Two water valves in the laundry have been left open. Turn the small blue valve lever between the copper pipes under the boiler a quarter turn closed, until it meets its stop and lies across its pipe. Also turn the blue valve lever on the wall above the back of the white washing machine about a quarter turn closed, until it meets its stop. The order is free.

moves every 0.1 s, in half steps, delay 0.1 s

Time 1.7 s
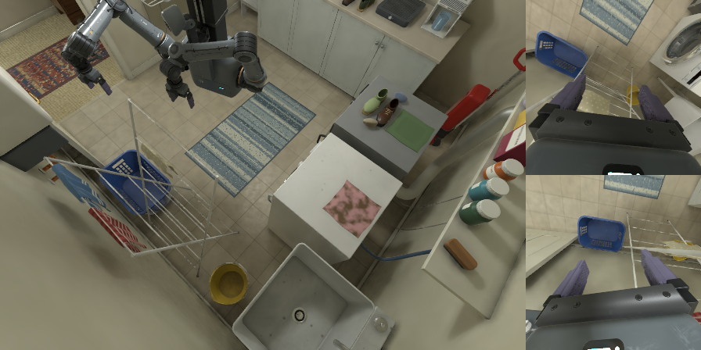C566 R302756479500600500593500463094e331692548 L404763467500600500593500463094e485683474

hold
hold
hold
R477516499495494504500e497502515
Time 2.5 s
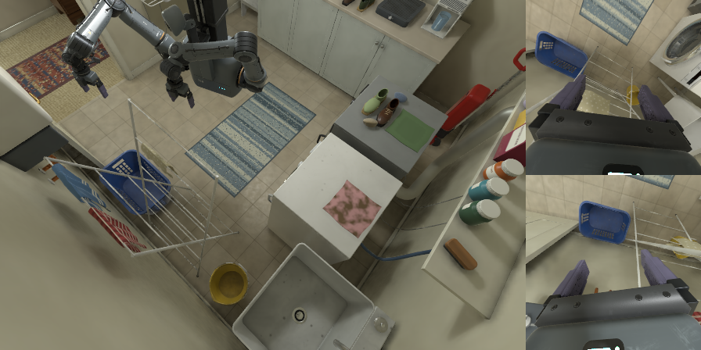C566 R290764479492599491596505472094e327695554 L404763468500600500593500463094e485683474

R415556493480478523494
R421554492480478525500
R424550492482480527497
R427548490484480528500
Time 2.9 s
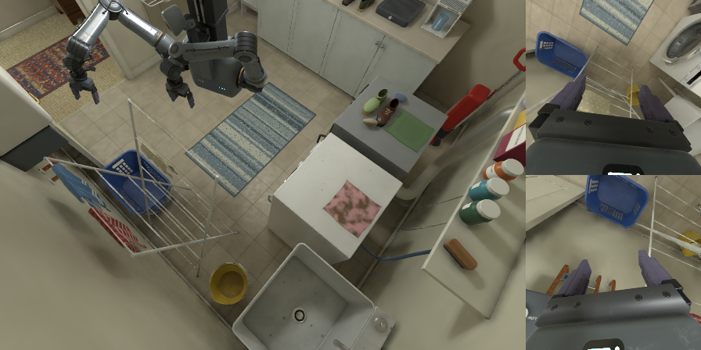C566 R273777477478594474597519487083e318705564 L404763468500600500593500463094e485683474

R430544489484480528500
R433540488484480528500
R436538488485480529495
R441536487487482530500e480542525
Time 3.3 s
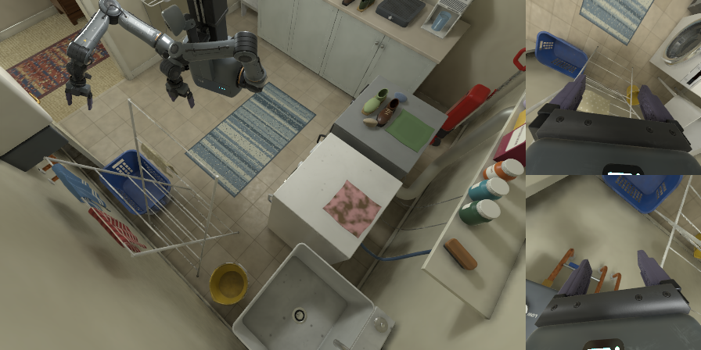C566 R259785475467586461594535497083e311716571 L404763468500600500593500463094e485683474

R444532486487482530500e484540523
R445528485486484532500e485542522
R447528486488484533495
R451524484489484534500
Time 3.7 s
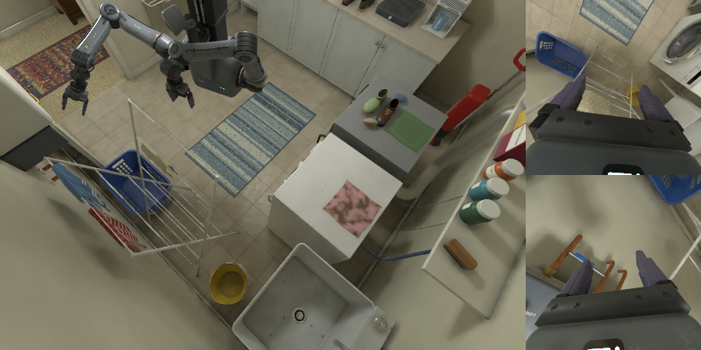C566 R245793472453571447582557505073e307725575 L404763468500600500593500463094e485683474

R452520482489486534500
R455518481489488534500
R458516484489488534495
R462514481489488534500
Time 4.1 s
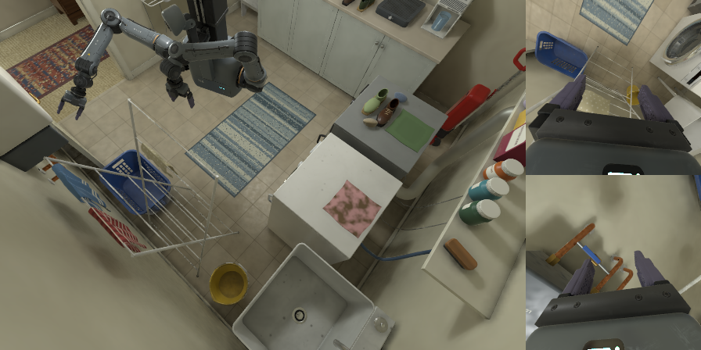C566 R236797468445555437567574507073e304734577 L404763468500600500593500463094e485683474

R463510480491490535500
R464508478491492535500
R467506478491492535495
R470504477493494536500
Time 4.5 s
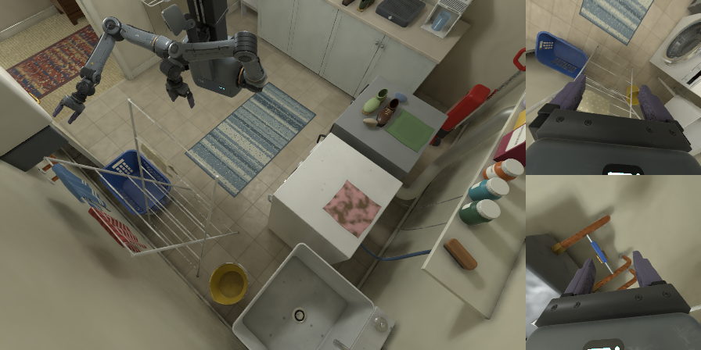C566 R227800463438533429541591506063e301745576 L404763468500600500593500463094e485683474

R472502477493494536500
R471500478493496536500
R473498479494498534496
R480498479494498530500
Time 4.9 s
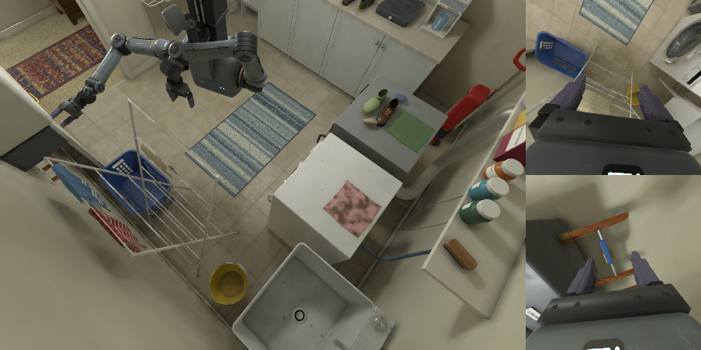C566 R221800458435512425516599502059e300769576 L404763468500600500593500463094e485683474

R486496481495500525500
R492498490
hold
hold
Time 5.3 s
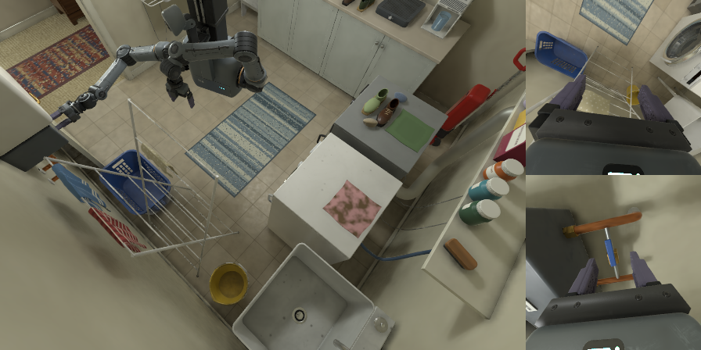C566 R218800455434500425502600499059e302784572 L404763467500600500593500463094e485683474

hold
R487496479499500502491
R470494458501500503479
R460492441
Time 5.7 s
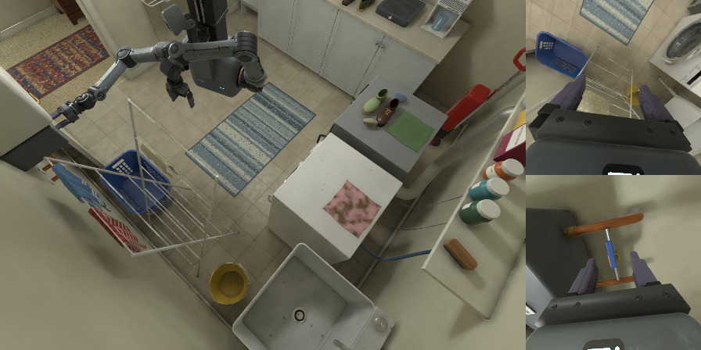C566 R217799454434500425501600499059e302786570 L404763468500600500593500463094e485683474

R457492439502500501473
R464494447
R470498458500500500491
R477500473
